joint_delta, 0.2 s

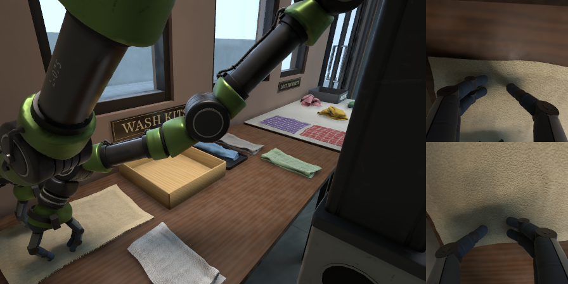R joints -47 35 40 34 -47 123, 476 270 24, 0 1 -100, -6 -100 -1, 31, tips 0 -25 146, 12 24 147, -12 24 146. L joints 11 36 39 39 -87 69, 640 259 23, 0 0 -100, -7 -100 0, 31, tips 0 25 145, 12 -24 146, -12 -24 146. Torso joints 713. Base. Camera -102 370 546, 58 -71 -41, -76 -64 4

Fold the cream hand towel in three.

R500500496502503497501t500499500i500500500m500501500 L499503490500506496499t500500500i500500500m500500500 B500500500
